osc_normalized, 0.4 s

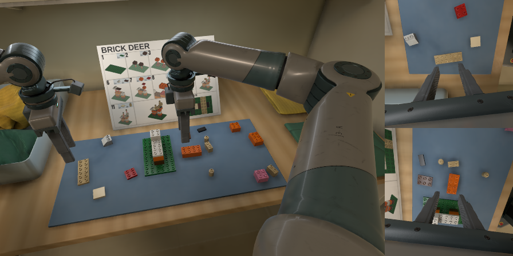R 614 -203 99, 1 0 -100, -100 -8 -1, 48. L 561 119 110, 0 0 -100, -97 -24 0, 48. Camera 94 -183 585, 74 -7 -67, -10 -100 -1

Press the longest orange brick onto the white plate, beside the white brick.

[-0.019, -0.072, -0.184, 0.004, -0.001, -0.018, 0.26, 0.001, 0.000, 0.000, 0.000, 0.000, 0.000, 0.26]
